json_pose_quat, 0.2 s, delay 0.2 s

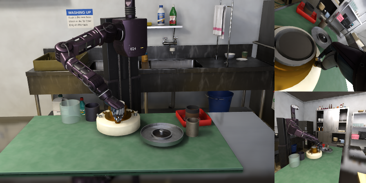R 442 -307 94, 0 0 -100, 74 68 0, 2, tips 13 28 105, 13 49 106, 5 38 53, -9 36 47, -19 35 43. Base. Camera 1441 -785 601, -82 48 -32, 51 86 -2
{"arm": {"position": [0.442, -0.307, 0.094], "rotation": [0.000, -0.402, -0.916, 0.000], "gripper": 0.002, "thumb": [0.013, 0.028, 0.105], "index": [0.013, 0.049, 0.106], "middle": [0.005, 0.038, 0.053], "ring": [-0.009, 0.036, 0.047], "little": [-0.019, 0.035, 0.043]}, "base": [0.000, 0.000, 0.000]}

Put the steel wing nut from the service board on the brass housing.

{"arm": {"position": [0.442, -0.308, 0.091], "rotation": [0.000, -0.402, -0.915, 0.000], "gripper": 0.006, "thumb": [0.013, 0.025, 0.105], "index": [0.013, 0.052, 0.106], "ring": [-0.009, 0.037, 0.047], "little": [-0.018, 0.035, 0.043]}}
